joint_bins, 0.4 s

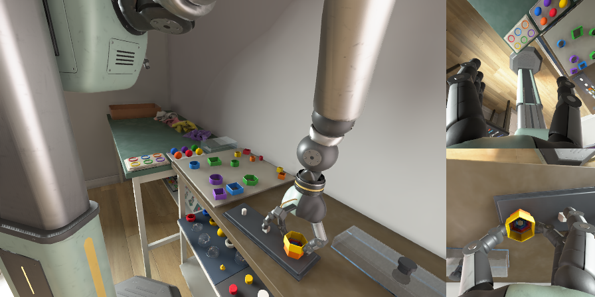R joints 75 128 -133 114 -35 -10 15, 43 -564 54, 1 1 -100, 61 79 1, 43, tips 0 -31 145, 23 78 145, 0 29 146, -23 88 141. L joints 140 31 -111 126 -69 37 -85, 394 115 441, 0 0 -100, 0 -100 0, 126, tips 0 76 145, 23 -74 147, 0 -74 147, -23 -74 147. Torso joints 850. Camera -372 -467 435, 91 21 -36, 24 -97 4

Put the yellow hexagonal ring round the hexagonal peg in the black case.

136 121 112 119 139 128 124 57 128 128 128 128 128 128 128 128 128 128 128 128 128 128 128 128 128 128 128 255 128 128 128 128 128 128 128 128 128 128 128 128 128
